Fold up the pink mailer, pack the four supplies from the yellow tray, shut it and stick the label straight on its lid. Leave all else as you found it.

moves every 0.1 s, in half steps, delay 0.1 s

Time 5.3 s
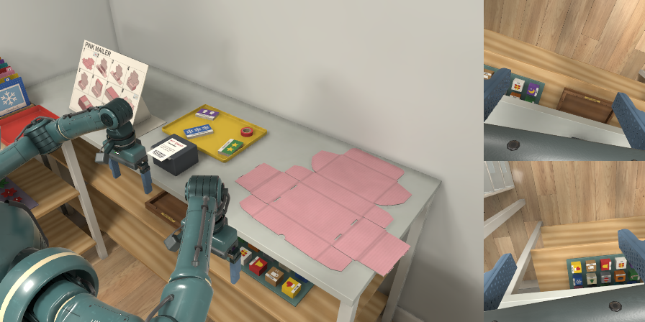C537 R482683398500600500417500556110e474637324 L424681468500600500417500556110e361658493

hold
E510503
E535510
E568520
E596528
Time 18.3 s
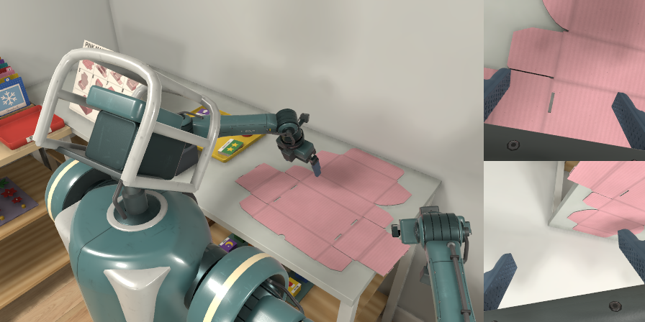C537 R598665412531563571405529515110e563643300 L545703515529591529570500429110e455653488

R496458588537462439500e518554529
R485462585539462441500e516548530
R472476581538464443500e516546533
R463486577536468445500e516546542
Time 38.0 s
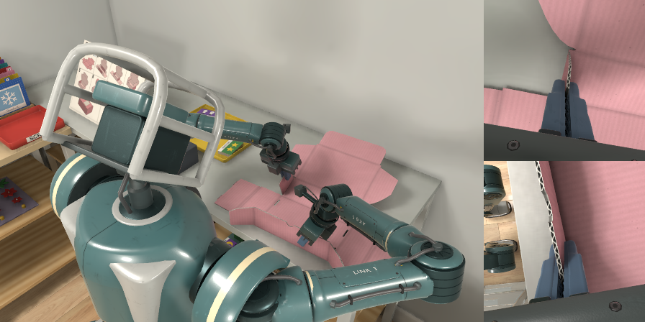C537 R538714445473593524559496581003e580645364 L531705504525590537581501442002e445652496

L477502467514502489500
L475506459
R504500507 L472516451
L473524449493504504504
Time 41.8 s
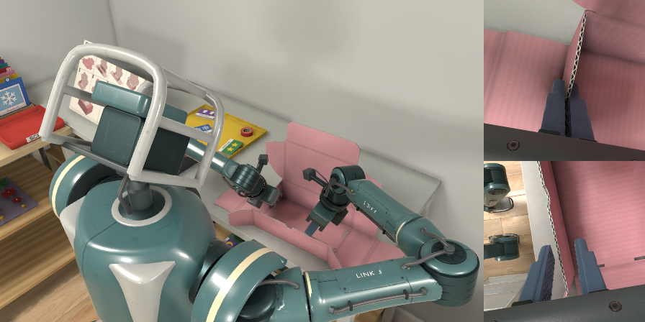C537 R543698441474594524559496581024e581638358 L520716487535580549581500442002e437659498

R592506492529496501500 L496530498
R610508488534494502500
R608506492533494501500 L496530498
R606506493533496500500
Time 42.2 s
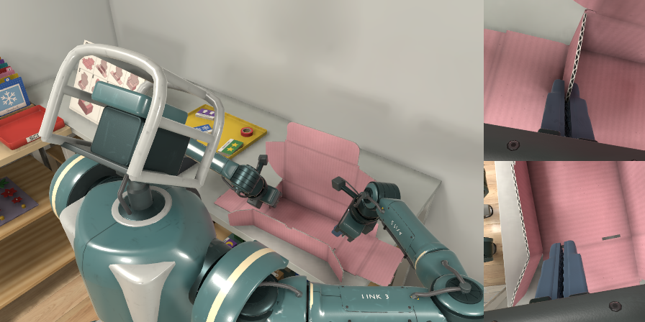C537 R561699439472587542556479580000e581643345 L520716487535580549581500442003e437659498

R605508491534496502500
R602512498534494502500
R593518510532494502500
R579532533528492499500
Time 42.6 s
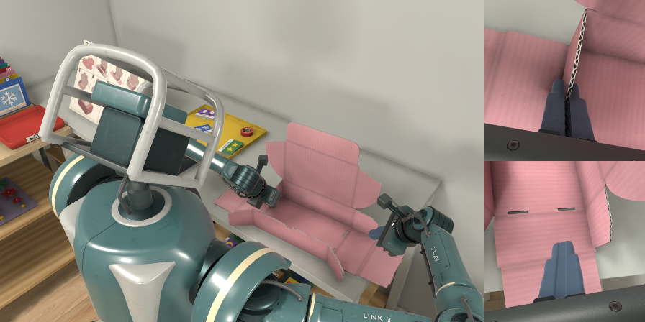C537 R584700438470573562554459574000e580650334 L520716487535580549581500442002e437659498

R566544553525492499500e505538558
R552546564522494498500
R537540567520494497500
R503528569513496499500
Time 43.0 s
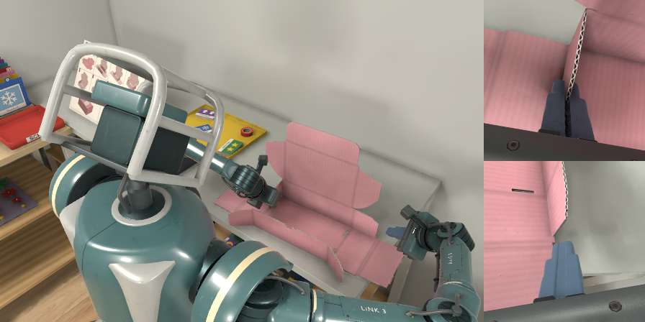C537 R598709450467560572550446568000e580658344 L520716487535580549581500442002e437659498

R470512573506498499500
R456504572502500496500
R457504564502502496500
R470504521496502500500
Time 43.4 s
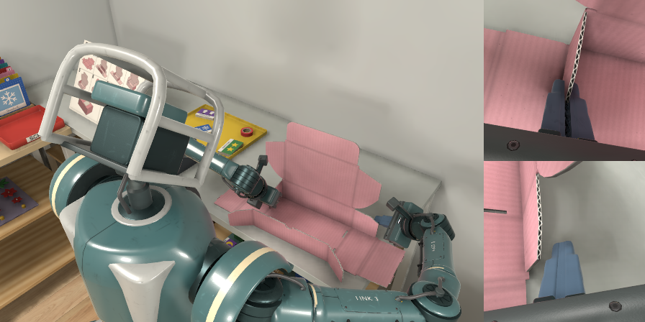C537 R592711465467557575548442566000e579664357 L520716487535580549581500442002e437659498

R481502474489502505500
R484502456487502506500
R477502455485502502500e508470464
R466502460483506496500
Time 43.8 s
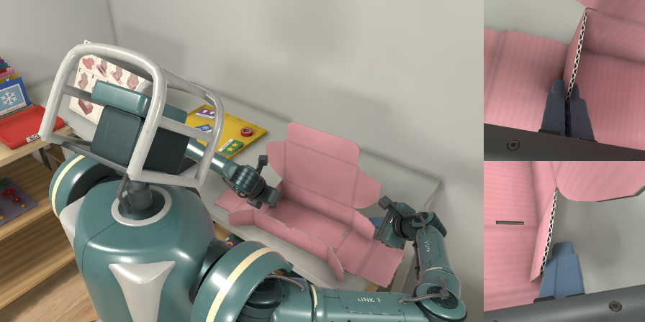C537 R587711460466562571550448569000e580661354 L520716487535580549581500442002e437659498

R453502466482510490500
R441504480478514483500
R434502496475516478500
R440502514475518475500
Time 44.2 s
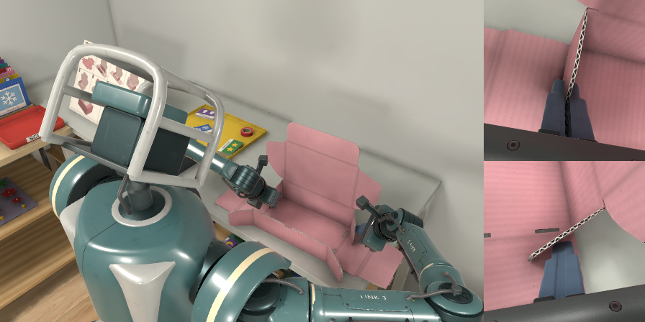C537 R574712454482577562552454572000e582647349 L520716487535580549581500441002e437659498

R452502532479520470500e495448571
R456500546483520466500e489470589
R473500562492522460500
R489498577504522457500
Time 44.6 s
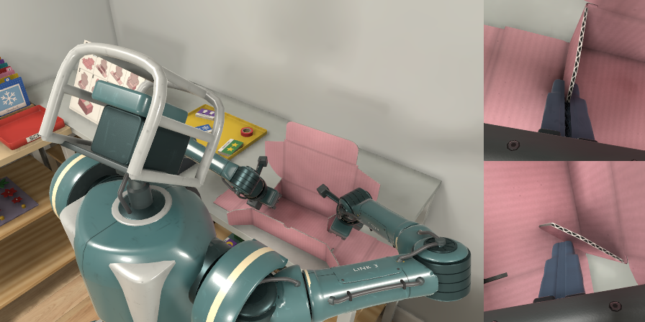C537 R565712460507585553551452571000e580640361 L520717488535580549581500442002e437659498

R496498559507514470500
hold
R507502474498494515500
R513504430494484539500
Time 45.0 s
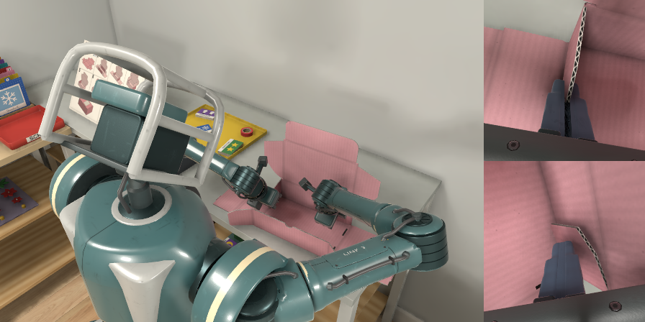C537 R564712469524581554547442566000e577640376 L520717488534580549582500442002e437659498

R527504427500478545500
R539502450511478540500
R545498463517480534500
R536468456509488525500e503532421
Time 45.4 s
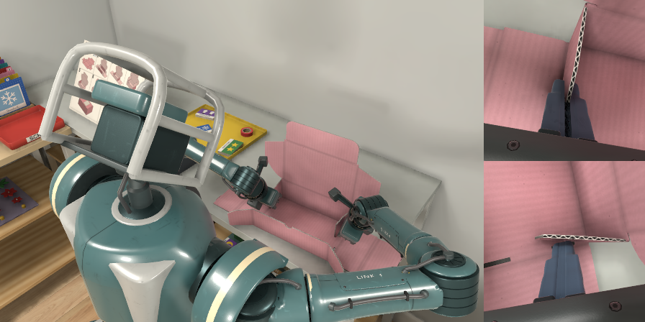C537 R571712455491581557552455572000e581641356 L520717487534580549582500442002e437659498

R518436446493496516500
R493434439484502508500
R473450437479504501500
R453478432477504498500
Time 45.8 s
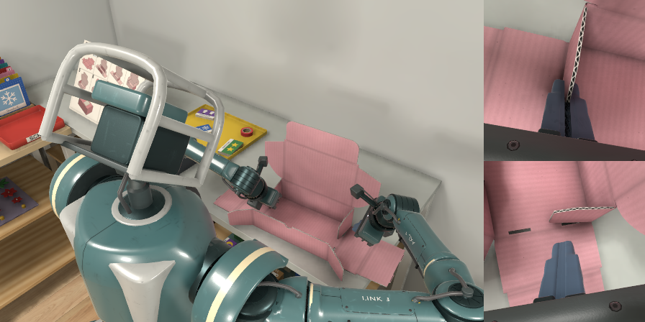C537 R571699441481583552555465576000e581641339 L520717487534580549582500442002e437659498

R435500430476506496500
R430508428477506493500
R431512430479504492500e493486478
R445528445482504494500
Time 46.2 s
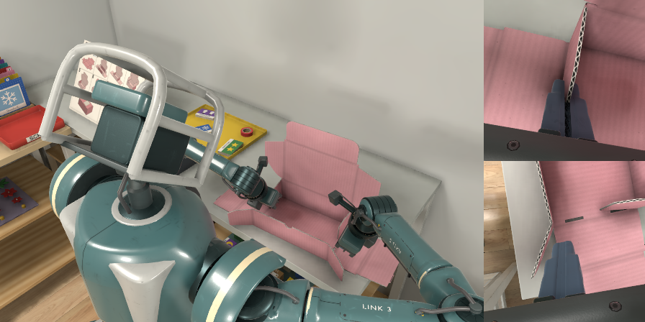C537 R556700425487591538557475579000e579638332 L520717487534580549582500442002e437659498

R463544464488504496500
R481562481
R496570493498498501500
R520546502503498508500
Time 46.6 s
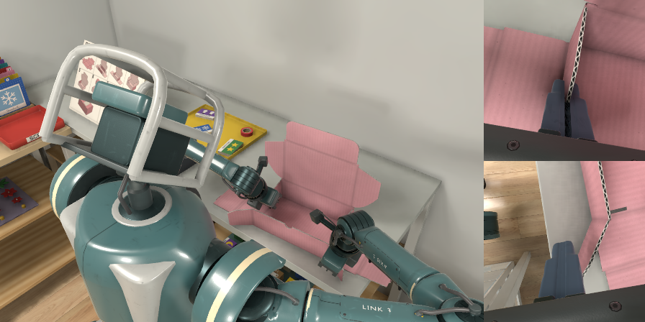C537 R551712420488594534557479579000e579642333 L520717487534580549582500442002e437660498

R540514508508496516500
R549496514509496522500
R547492523509496522500
R543492535510496515500
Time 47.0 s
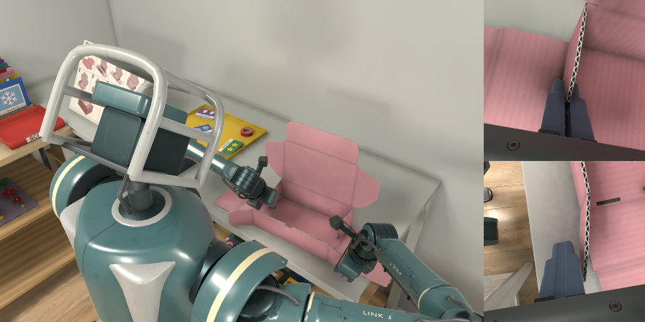C537 R559713422476589538558482579000e579644330 L520717487534580549582500442002e437660498

R536494546
R524496558504500500500e510492550
R513496570
R491496572501500497500
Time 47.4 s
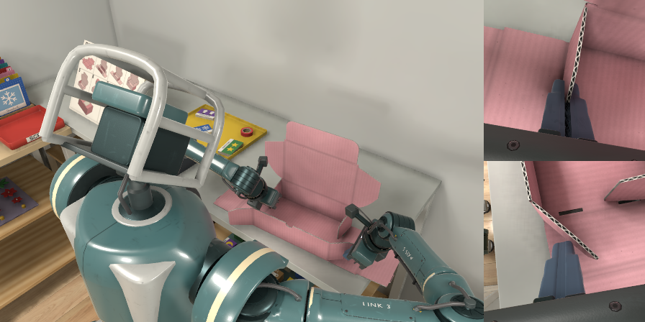C537 R566712433472586542558481579000e580644337 L520717487534580549582500442002e437659498

R468496567497502495500
R449496551490504492500
R436498533483504492500
R428504509480502491500e491464562
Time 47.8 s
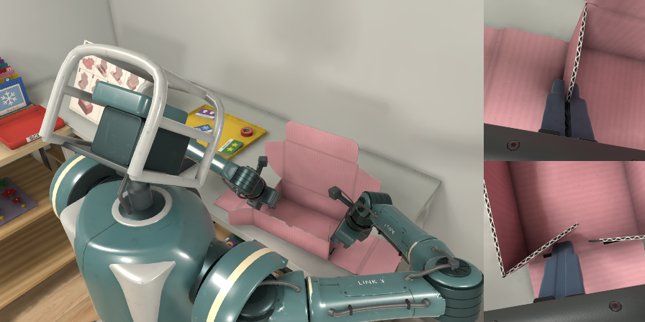C537 R558711446476590537558483580000e581642352 L520717487535580549582500442002e437659498

R431506491480502491500e492470547
R457506487487502494500e493484530
R490504495497500499500
R533498508508498505500
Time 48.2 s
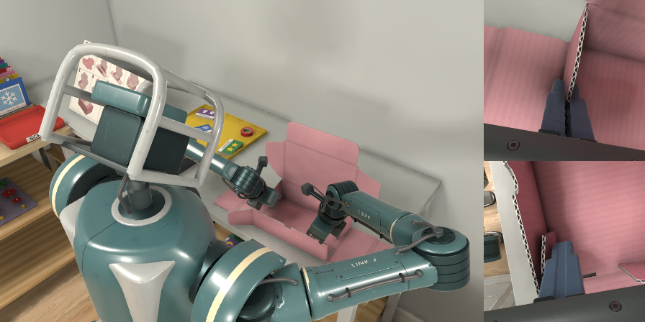C537 R546712444481595527558489581000e580636363 L520717487535580549581500442002e437659498

R571494512517498508500
R584496490522498510500
R578498466521500511500
R571492458514516515500
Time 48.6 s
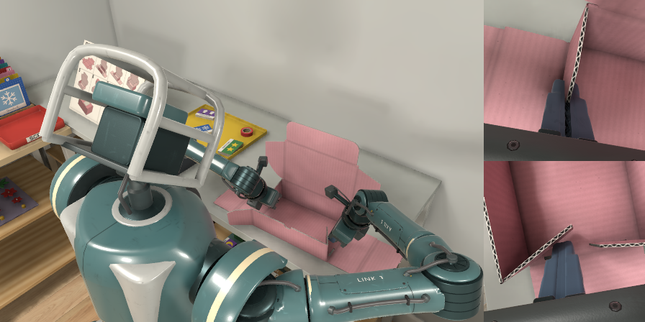C537 R560710443475589538558482579000e581640354 L520717487534580549581500442002e437659498

R567480463505536520500
R563474468499550524500
R562470471498556527500e491490447
R559478477496558528500e492492460
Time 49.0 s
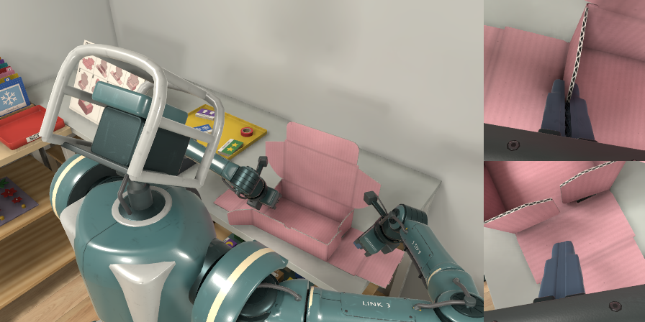C537 R576705434475582551584493554000e580643335 L520717487534580549581500442002e437659498

R555486482493558530500
R552496484490556532500
R551500487490554532500
R550504490490552532500
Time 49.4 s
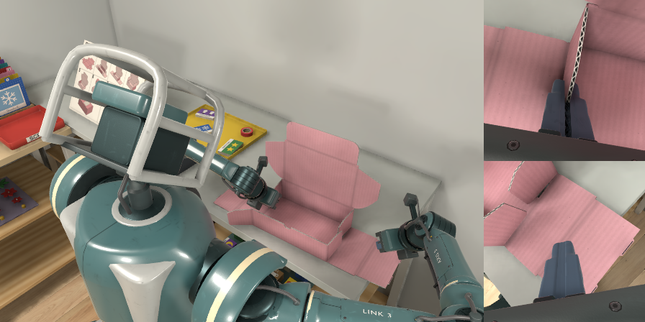C537 R587703431478580556597514518000e579643331 L520717487534580549581500442002e437659498

R549506491491552534500
R549506491489554535500
R549504491488554533500
R549504491490554532500
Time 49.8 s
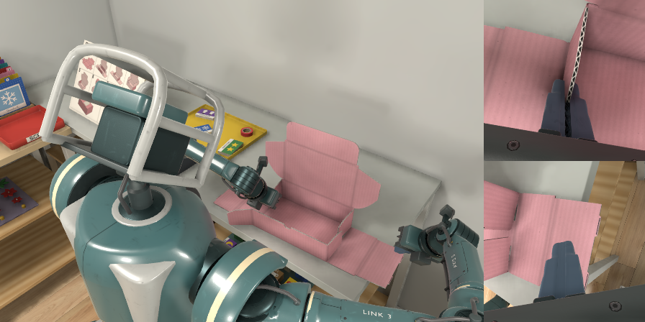C537 R598703429479579558589540477000e579643330 L520717487534580549581500442002e437659498

R546504490490552532500e500494504
R529502494494532520500e501492506
R512500500497510507500
hold
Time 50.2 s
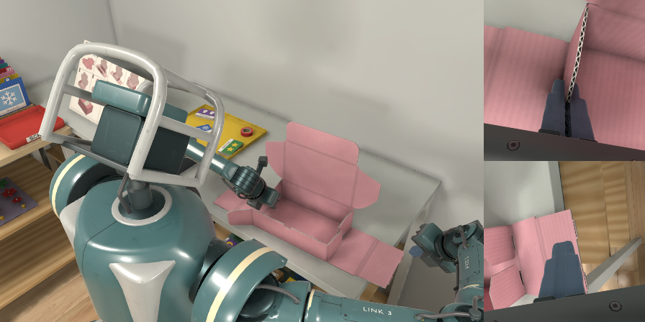C537 R605704427482578560569554451000e579642332 L520717487534580549581500442002e437659498

hold
R498520501 L499508498493502507500
R497538502 L500500500488502507500
R497544502 L500498500486500504500
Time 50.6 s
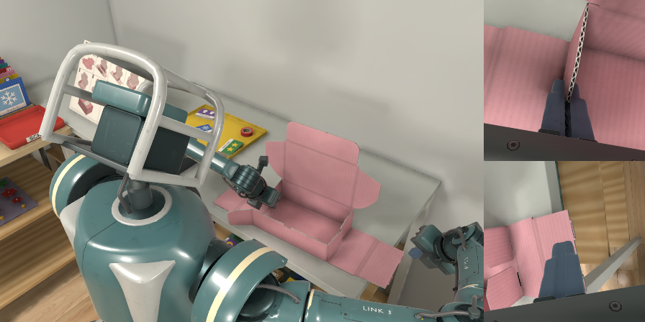C537 R605707427482578559569553451000e579643332 L520717487533582547581501441002e437659498

R497542502 L498498501488500496500
R496542500 L499500503489500490500
R497538502 L499502503491500489500
R498524501 L499502503491500489500
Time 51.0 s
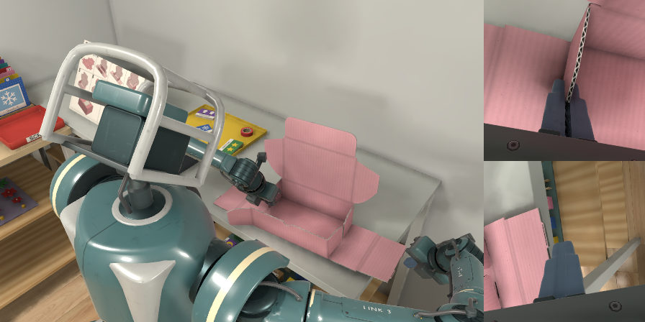C537 R604717428482578559569553451000e580647334 L519717488537584539581492441002e432659499

R498508501 L498502501491500489500
R486500508 L498502501495500492500
R474500519
R468500525
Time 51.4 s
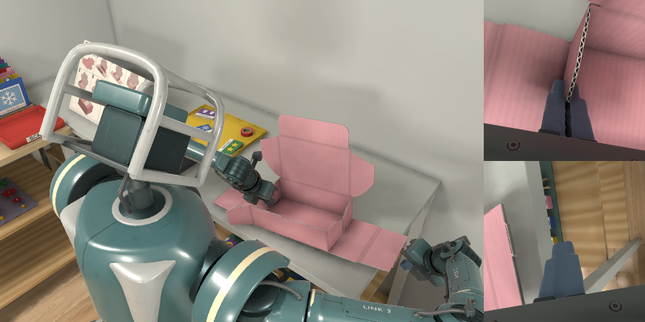C537 R601718430482578559569553451000e580647335 L519717488541584536580486442002e429660500

R470500523500502500500
R477496516 L503502501502500503500
R485488510 L503502498505500508500
R487480510 L503502498506500510500
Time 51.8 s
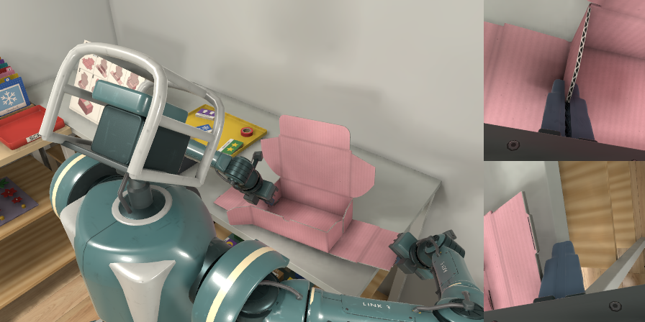C537 R596716433483578560568553450000e580646336 L519717488538584538580490442002e431660499

R484472512 L503502498506500510500
R483466515e499480503 L502502499506500510500
R482466513e499476503 L502502499506500510500
R479464515 L502502499504500507500
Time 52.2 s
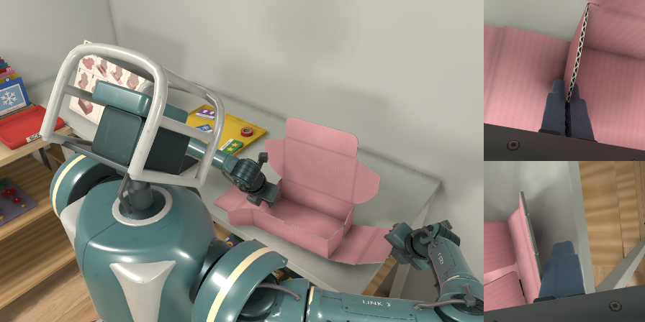C537 R593711436482578560568553450000e580643336 L519717487533585542581497442002e435659499

R477462516
R477462519 L500502500501502502500
R477466519
R484480512
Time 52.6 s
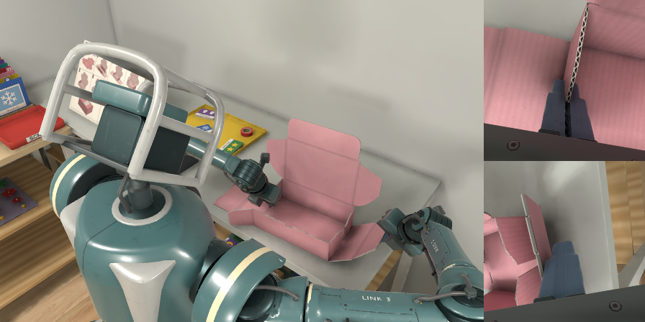C537 R588702440482578560568553450000e580639337 L520717487531585543581500441002e437659498

L500502500501500502500
R500498500
hold
hold
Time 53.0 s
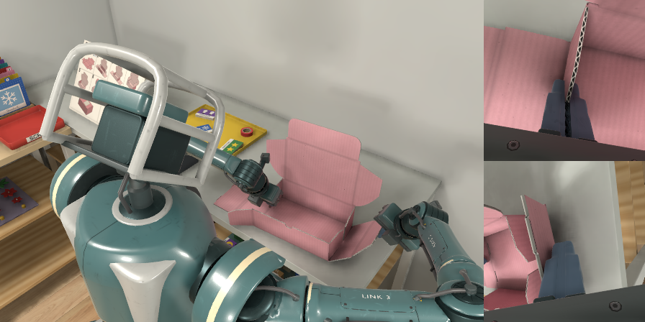C537 R587701440482578559568553450000e580638338 L520717487531585543581500441002e437659498

hold
hold
R499498498
hold
hold
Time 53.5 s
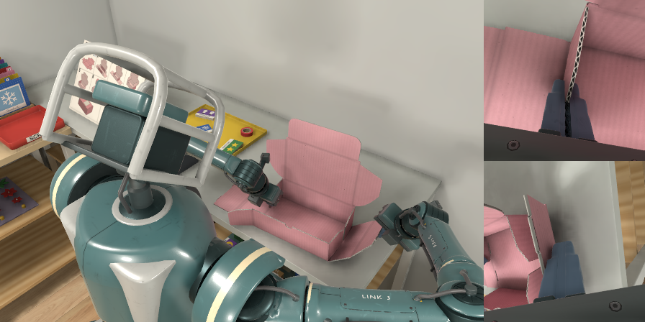C537 R587700440482578560568553450000e580638337 L520717487531585543581500441002e437659498

hold
R492498510507498512540
R481496519515496524540
R479498520517496527540
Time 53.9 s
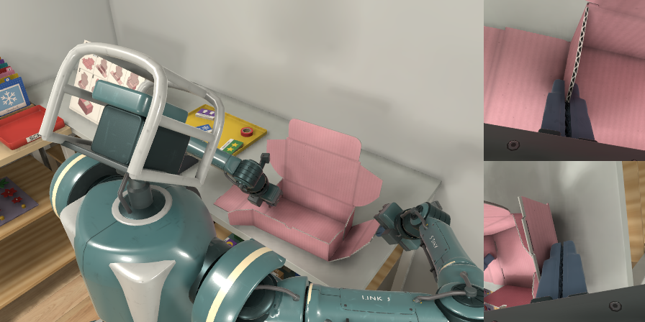C537 R585700442477575562565559453005e580639337 L520717487531585543581500441002e437658498

R478496521516496525540
R469492526514498522540
R461488529511498517532
R460492530507498512500
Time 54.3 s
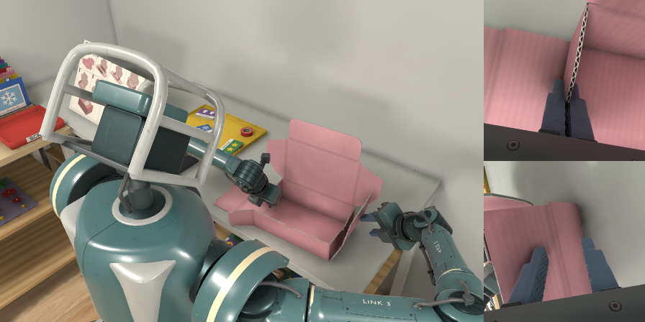C537 R579698447463562569554575462041e581645339 L520717487531585543581500442002e437658498

R463498528505498508500
R467506523503500505500
R469512519
R469518519499500498500
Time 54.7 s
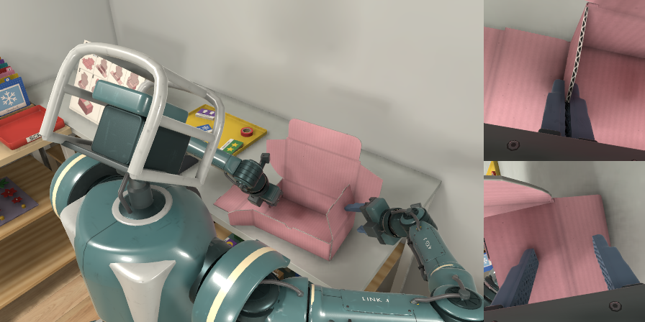C537 R571699453459558571551579465060e581647343 L520717487531585544581500442002e437658498

R470520521496500493500
R474520519487502480500e500456538
R482520513480502468500 Le498498501
R489520509477502460500e489414558
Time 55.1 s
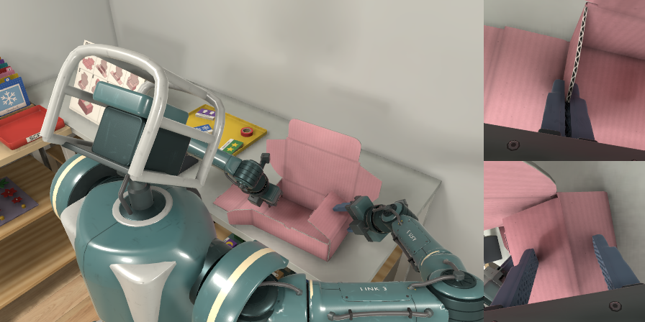C537 R566702456466566567558571460060e581643347 L519717488530584544582501442002e437659498

R494522506475504456500e481416568
R495524503475504456500e473422573
R498522504477502460500e471436570
R499518503484502475500e480466548
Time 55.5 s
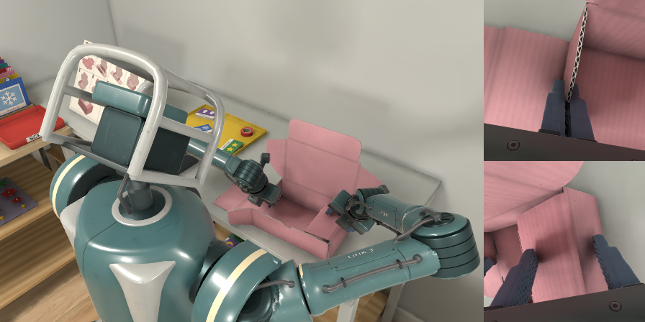C537 R564707457493584554576539448060e576622365 L519717488530585544581501442002e437658498

R501510502494502490500
hold
hold
R505518497489500483490e493498523
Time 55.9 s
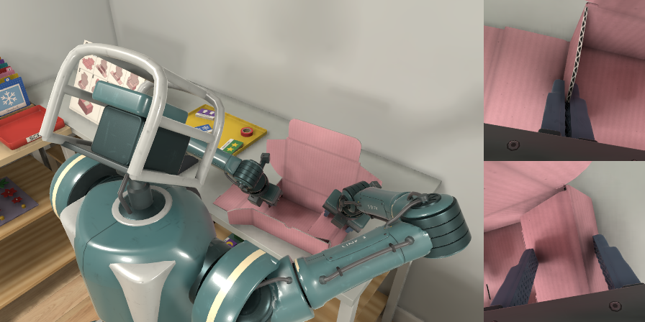C537 R564707458497586552577535446060e575621367 L519717488530585544581501442002e437658498

R507530496481502465490e488502545
R506534499477502460485e487512555
R504532500478502462500e489522554
R501522502488502477500e493520535
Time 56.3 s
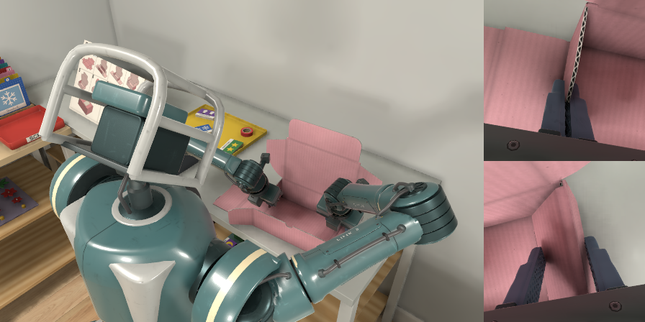C537 R565713457519590539581508442043e573621375 L519717487530585544581501442002e437658498

hold
R500506500
R500506500
R502506499500500500490
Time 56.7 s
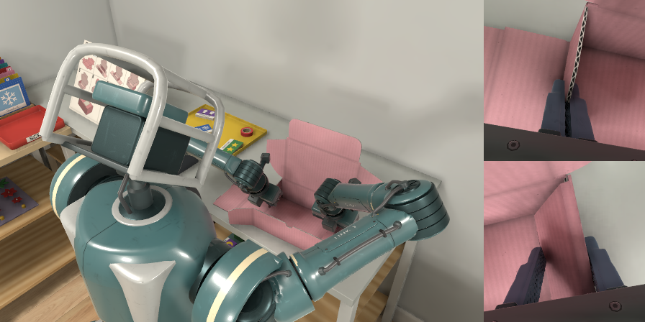C537 R565714457526590536581500442043e572624379 L519717487530585544581501442002e437658498

R512504493500500500490e511514484
R520502487500500500490e516520473
R517498489499500498490e514520477
R508496495500502500469e509516485
